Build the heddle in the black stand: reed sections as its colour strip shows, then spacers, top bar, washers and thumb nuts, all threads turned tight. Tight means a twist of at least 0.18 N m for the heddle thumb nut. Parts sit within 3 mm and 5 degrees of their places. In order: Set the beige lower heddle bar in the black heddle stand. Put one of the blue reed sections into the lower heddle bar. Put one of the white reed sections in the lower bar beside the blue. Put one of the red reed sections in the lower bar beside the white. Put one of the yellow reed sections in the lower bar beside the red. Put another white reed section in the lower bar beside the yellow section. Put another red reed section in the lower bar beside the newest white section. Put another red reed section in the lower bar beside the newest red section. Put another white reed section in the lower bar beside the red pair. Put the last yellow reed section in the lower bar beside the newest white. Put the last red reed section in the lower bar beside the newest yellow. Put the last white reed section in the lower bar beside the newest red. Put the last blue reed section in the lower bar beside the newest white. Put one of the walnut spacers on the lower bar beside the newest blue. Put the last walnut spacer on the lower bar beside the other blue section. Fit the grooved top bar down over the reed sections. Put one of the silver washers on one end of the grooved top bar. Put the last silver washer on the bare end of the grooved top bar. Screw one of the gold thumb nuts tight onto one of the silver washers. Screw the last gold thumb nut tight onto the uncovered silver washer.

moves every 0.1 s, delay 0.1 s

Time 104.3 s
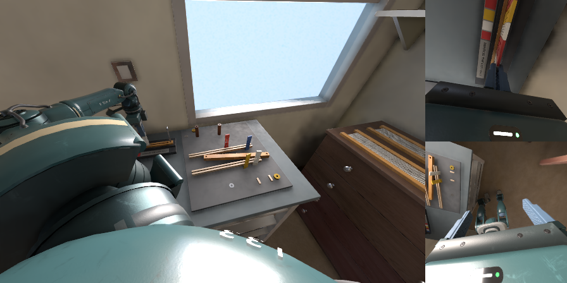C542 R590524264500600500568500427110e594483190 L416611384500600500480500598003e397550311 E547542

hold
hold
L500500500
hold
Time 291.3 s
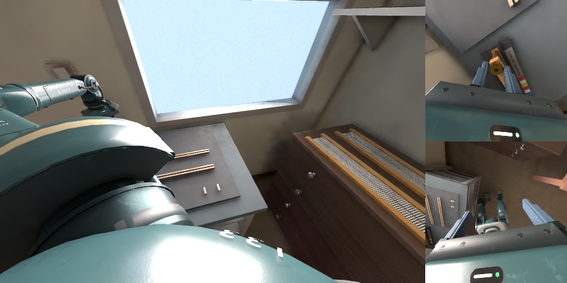C542 R590523264500600500568500427110e593482190 L387603377500600500468500405034e393535303 E547542

L500501500500445500500
L500501500500444501500e501498501
L500499500500444501500
L500499500500444500500e500500499
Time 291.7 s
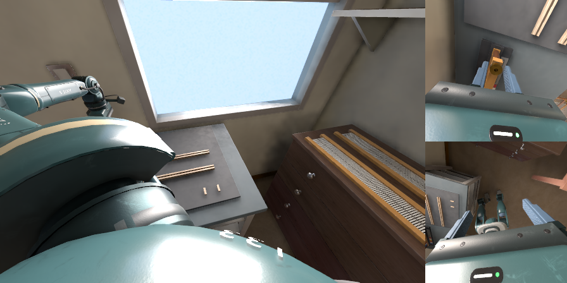C542 R590523264500600500568500427110e593482190 L388603377500600500548500412034e393534304 E547542

L499500500501445500500
L500501500501451500500
L500500500500462500500
L500499500500475500500
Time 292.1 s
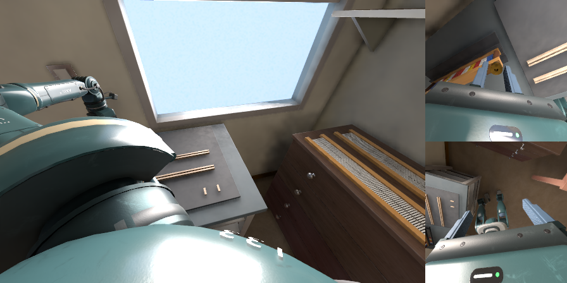C542 R590524264500600500568500427110e594482189 L387604377500600500593500464034e394533304 E547542

L500500500
L500500500500498500500
hold
hold
L500500500500500500484
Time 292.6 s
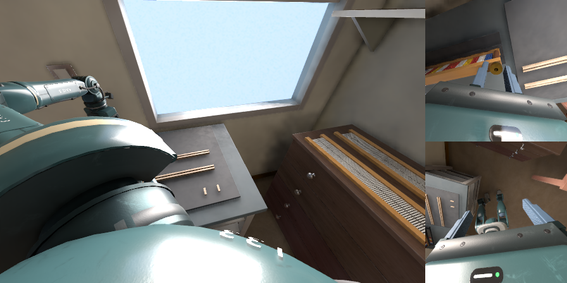C542 R590524264500600500568500427110e594483189 L387604377500600500596500473034e394532304 E547542

hold
hold
hold
L500500500500506500500
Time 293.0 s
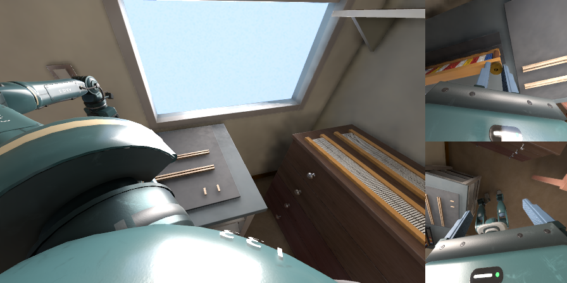C542 R590524264500600500568500427110e594483189 L387604377500600500596500473025e394532304 E547542

L500500500500517500492e499504499
L500500500500531500500
L500500500500544500500
L500500500500552500500e499504499
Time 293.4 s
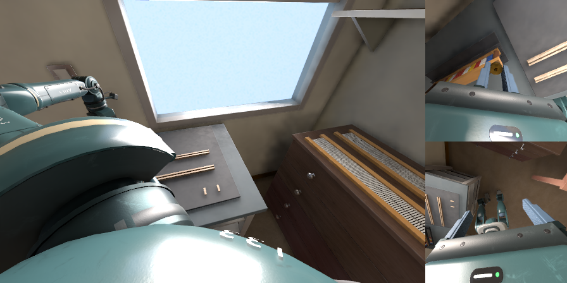C542 R590524264500600500568500427110e594483189 L387604377500600500577500436025e393533303 E547542

L500500500499555500500
L500500500499555500500
L500501500499555500500e500503499
L500501499499555500500
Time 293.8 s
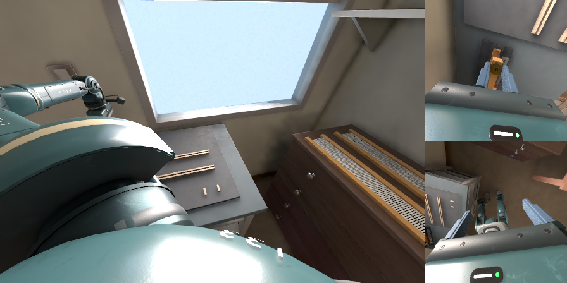C542 R590524264500600500568500427110e594483189 L387604377500600500506500400025e393535303 E547542

L500501499499555500500e499506498
L500501499499555500500
L500501500499555500500
L500501500499556500500e501501501
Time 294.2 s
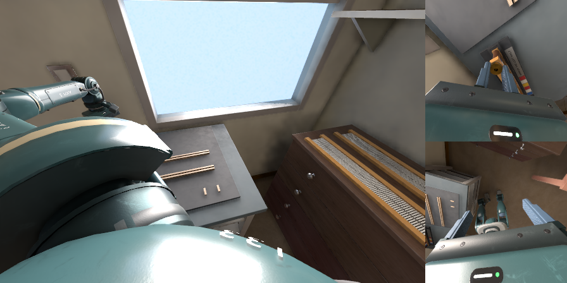C542 R590524264500600500568500427110e594483189 L387604377501600501432501427025e393537303 E547542

L500501500499556501500
L500501500499555501500e500503501
L500501500499555501500
L500501500499556501500e500504500
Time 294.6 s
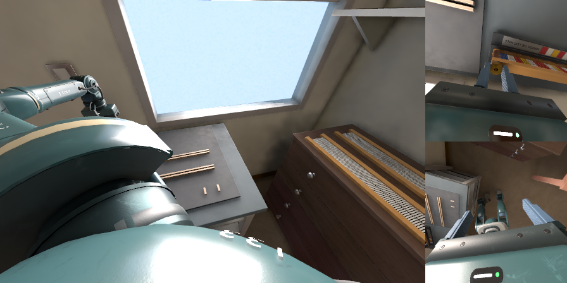C542 R590523264500600500568500427110e594482190 L388604377501600501400501500025e393537303 E547542

L500501500499556501500
L500501500499555501500
L500501500499555501500e500502499
L500501500500556501500
